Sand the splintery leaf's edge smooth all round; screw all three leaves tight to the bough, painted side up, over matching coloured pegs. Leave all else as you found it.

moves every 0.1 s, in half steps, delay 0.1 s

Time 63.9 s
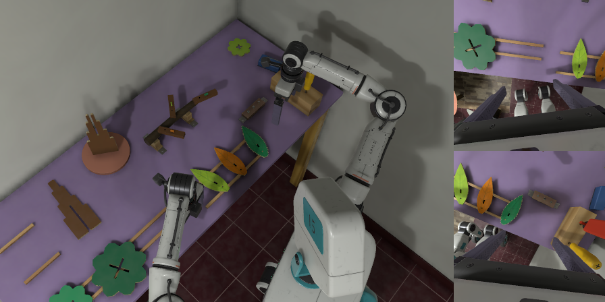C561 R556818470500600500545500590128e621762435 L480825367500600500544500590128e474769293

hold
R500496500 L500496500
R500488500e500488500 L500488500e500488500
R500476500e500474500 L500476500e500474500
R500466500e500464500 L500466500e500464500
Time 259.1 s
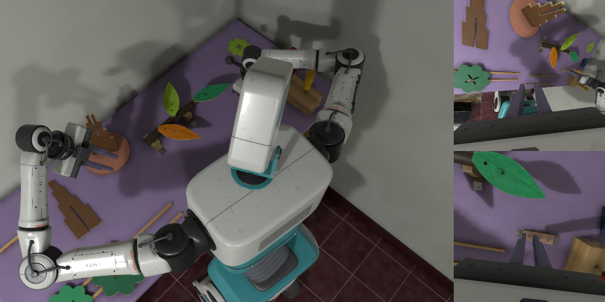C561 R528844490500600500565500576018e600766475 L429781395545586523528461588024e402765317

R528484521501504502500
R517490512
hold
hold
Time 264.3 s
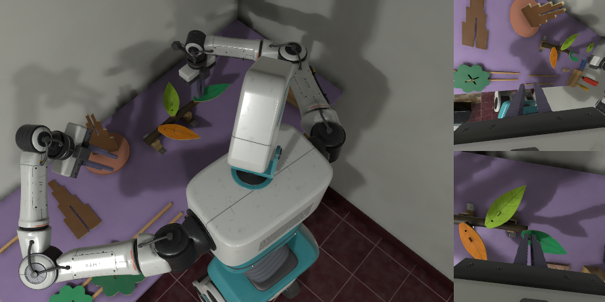C561 R483834493500600500567500574008e556764477 L429781395545586523528461588024e402765317

hold
hold
hold
R500502500
R500506500500500500512
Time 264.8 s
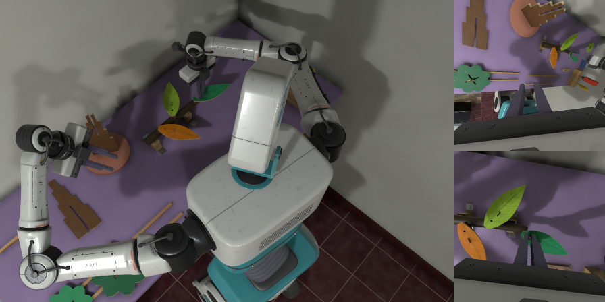C561 R483834493500600500567500574008e556764477 L429780395545586523528461588024e402765317

hold
hold
hold
hold
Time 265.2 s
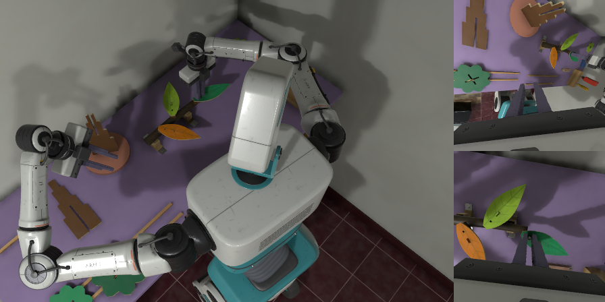C561 R483835493500600500567500574020e556764477 L429780395545586523528461588024e402765317

hold
R500498500
R500486500
R500472500
R500466500
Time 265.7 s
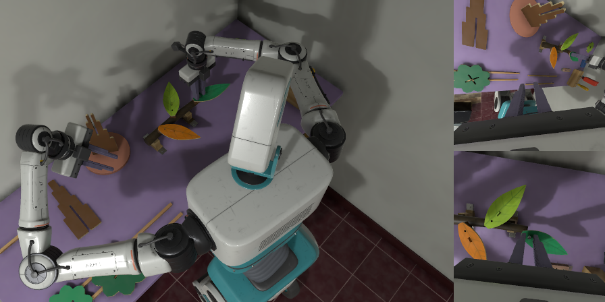C561 R483833493500600500567500574020e556764477 L429781395545586523528461588024e402765317

R500468500
R500480500
hold
hold
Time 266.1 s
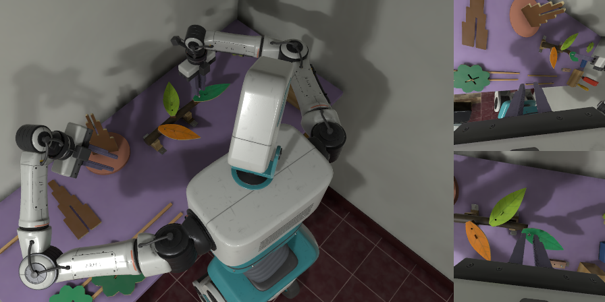C561 R483828493500600500567500574020e556761477 L429781395545586523528461588024e402765317

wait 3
R500502497
hold
R500500500
hold
hold
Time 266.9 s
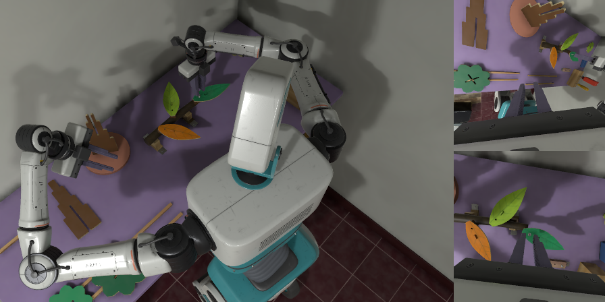C561 R483828493500600500567500574020e556761477 L429780395545586523528461588024e402765317

R526480498
R555462496
R589470496501498502500
R614492495
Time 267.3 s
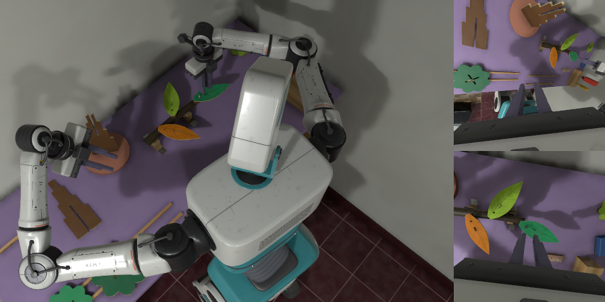C561 R491823492500600500567500574020e562759479 L429780395545586523528461588024e402765317

R622518493
R617540493
R600566493
R581586494
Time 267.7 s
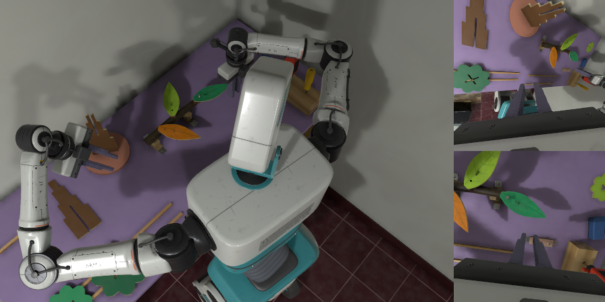C561 R517828491499600501567500574020e589761478 L429780395546586523528461588024e402765317

R550584497e540516487
R523568500e514510495
R507536500e502508499
R503512500e502506499
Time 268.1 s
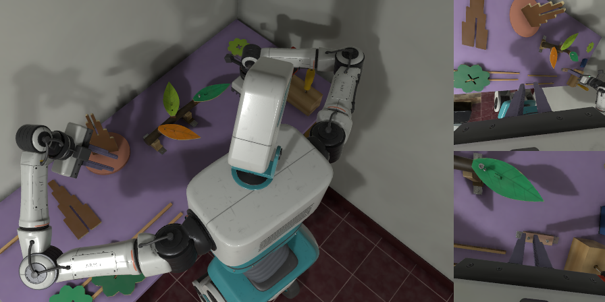C561 R526845490500600500567500575020e599765475 L429781395545586523528461588024e402765317

hold
R500500500
R500502497
R505516494
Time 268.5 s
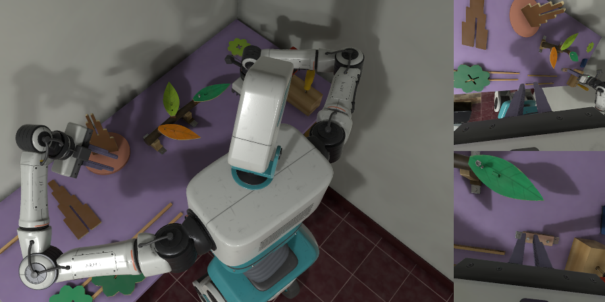C561 R526845490499600500567500575020e599766475 L429781395545586523528461588024e402765317

R512532489499500498500
R508530491
R502520496
R500510500
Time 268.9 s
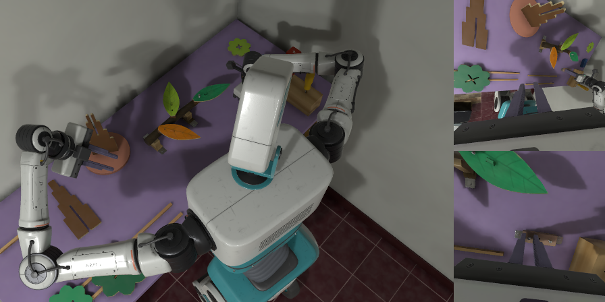C561 R528851489500600500567500575020e600768474 L429781395545586523528461588024e402765317

hold
R500500500
R500500500500500500480
hold
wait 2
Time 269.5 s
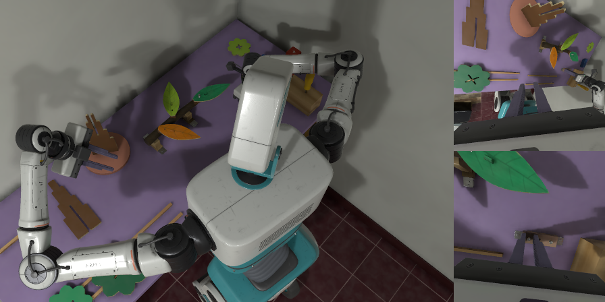C561 R528852489500600500567500575020e600768474 L429781395545586523528461588024e402765317

hold
hold
R500496500
R500486500
R500472500
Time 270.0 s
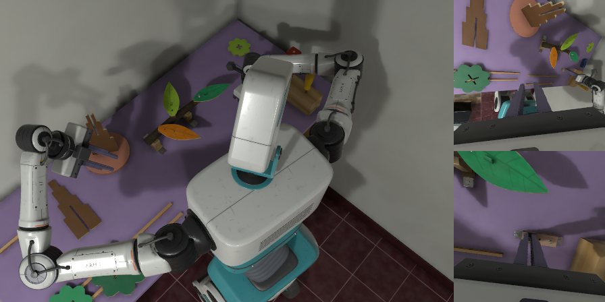C561 R528851489500600500567500575008e600768474 L429781395545586523528461588024e402765317

R499456498
R499450498
R500468500
hold
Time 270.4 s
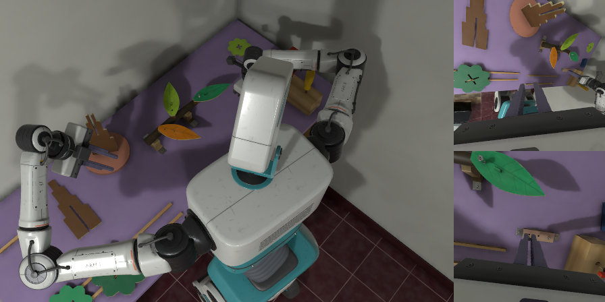C561 R528843488500600500567500575008e601765474 L429780395545586523528461588024e402765317

hold
hold
R480474497
R455448494
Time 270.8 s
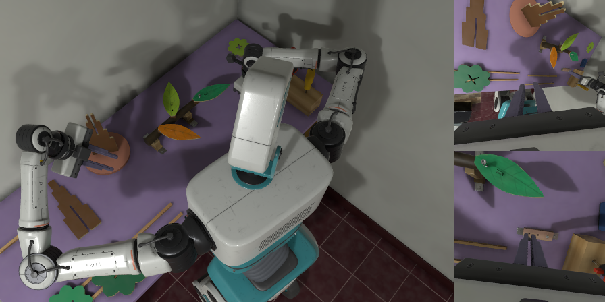C561 R528842489500600500567500575008e601765474 L429781395545586523528461588024e402765317

R431434492
R413430490
R402438489
R393448488e396474511 Le500502500
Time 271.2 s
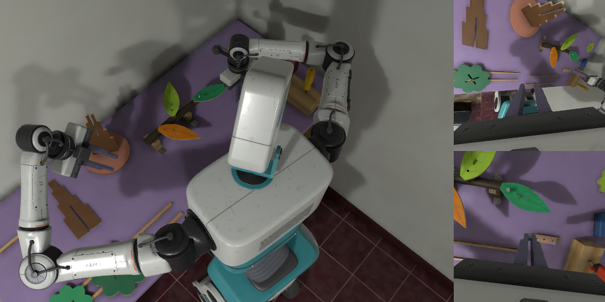C561 R514828487500600500567500575008e588761478 L429781395545586523528461588024e402765317

R389462488501502502500
R386478488
R383496487
R383510487
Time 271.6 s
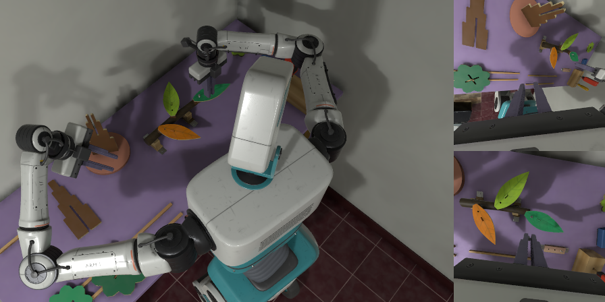C561 R489819484501600500567500574008e563757479 L429780395545586523528461588024e402765317

R387530489
R396546491
R420550493
R445544496
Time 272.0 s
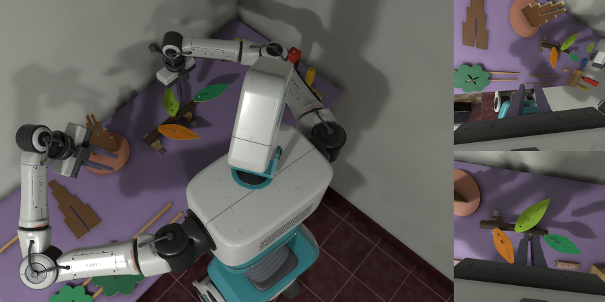C561 R464825481501600499567500574008e538759471 L429781395545586523528461588024e402765317

R472526499
hold
R501502502
hold
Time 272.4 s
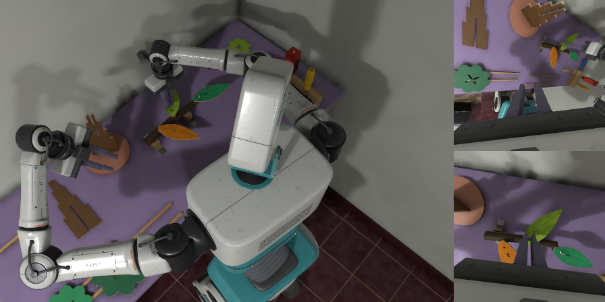C561 R457831480500600500567500574008e530762466 L429781395545586523528461588024e402765317

hold
hold
R510504493
R516510485
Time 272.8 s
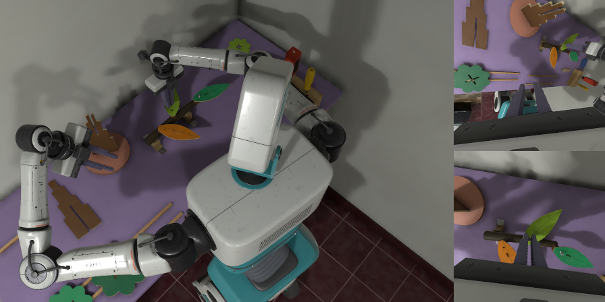C561 R457831480500600500567500574008e530762466 L429781395545586523528461588024e402765317

R513510490
R503508498
R500506500
R499508498
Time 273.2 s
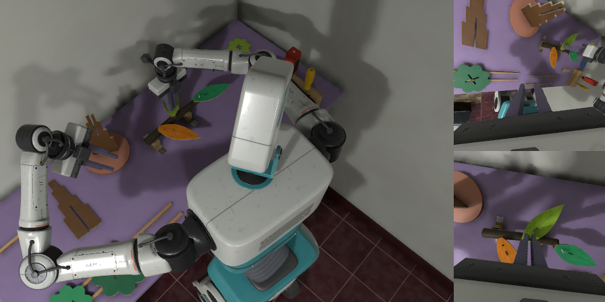C561 R459833479500600500567500574008e533763468 L429781395545586523528461588024e402765317

R500508500
R500506500
R500504500
hold
hold
